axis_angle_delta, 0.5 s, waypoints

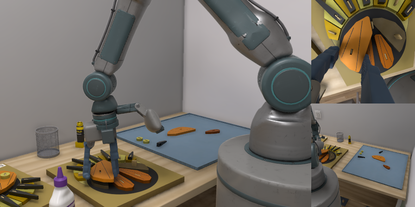R 315 336 55, -3 -10 -99, -29 -95 10, 61. Base. Camera -544 662 472, 86 -46 -24, -47 -88 0

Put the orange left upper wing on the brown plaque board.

position: 0.0 -0.1 -1.1; rotation: -0.80 -0.25 -0.55 0.1; gripper: 5.2
base: 0.0 0.0 0.0
